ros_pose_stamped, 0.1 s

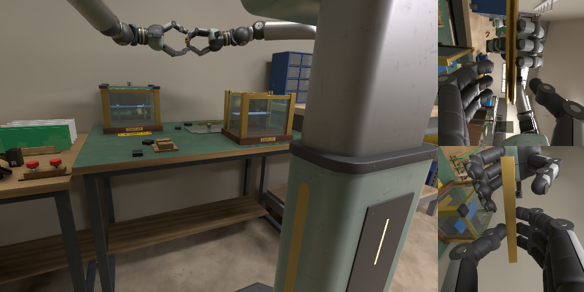R 668 51 1173, 28 94 -18, 9 16 98, 7, tips 0 -13 143, 23 13 146, 0 12 146, -23 11 146. L 622 88 1175, 1 -100 0, 1 0 100, 49, tips 0 34 145, 23 -33 146, 0 -32 147, -23 -33 146. Base. Camera -325 355 1027, 87 -40 -29, -41 -91 3
right_pose: {position: {x: 0.6678, y: 0.0513, z: 1.1730}, orientation: {x: 0.124, y: 0.757, z: 0.636, w: 0.080}}
right_gripper: {position: 0.0072}
right_thumb: {thumb_x: 0.0000, thumb_y: -0.0126, thumb_z: 0.1434}
right_index: {index_x: 0.0230, index_y: 0.0129, index_z: 0.1461}
right_middle: {middle_x: 0.0000, middle_y: 0.0123, middle_z: 0.1459}
right_ring: {ring_x: -0.0230, ring_y: 0.0115, ring_z: 0.1461}
left_pose: {position: {x: 0.6224, y: 0.0883, z: 1.1749}, orientation: {x: 0.708, y: 0.006, z: 0.000, w: 0.706}}
left_gripper: {position: 0.0491}
left_thumb: {thumb_x: 0.0000, thumb_y: 0.0344, thumb_z: 0.1447}
left_index: {index_x: 0.0230, index_y: -0.0325, index_z: 0.1464}
left_middle: {middle_x: 0.0000, middle_y: -0.0325, middle_z: 0.1465}
left_ring: {ring_x: -0.0230, ring_y: -0.0328, ring_z: 0.1462}
base: {forward: 0.0000, left: 0.0000, turn_left: 0.000}

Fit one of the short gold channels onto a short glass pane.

right_pose: {position: {x: 0.6678, y: 0.0514, z: 1.1731}, orientation: {x: 0.125, y: 0.757, z: 0.636, w: 0.080}}
right_gripper: {position: 0.0000}
right_thumb: {thumb_x: 0.0000, thumb_y: 0.0091, thumb_z: 0.1320}
right_index: {index_x: 0.0230, index_y: 0.0008, index_z: 0.1415}
right_middle: {middle_x: 0.0000, middle_y: 0.0006, middle_z: 0.1411}
right_ring: {ring_x: -0.0230, ring_y: -0.0012, ring_z: 0.1411}
left_pose: {position: {x: 0.6218, y: 0.0907, z: 1.1748}, orientation: {x: 0.708, y: 0.006, z: 0.000, w: 0.706}}
left_gripper: {position: 0.0498}
left_thumb: {thumb_x: 0.0000, thumb_y: 0.0351, thumb_z: 0.1447}
left_index: {index_x: 0.0230, index_y: -0.0320, index_z: 0.1462}
left_middle: {middle_x: 0.0000, middle_y: -0.0329, middle_z: 0.1466}
left_ring: {ring_x: -0.0230, ring_y: -0.0332, ring_z: 0.1463}
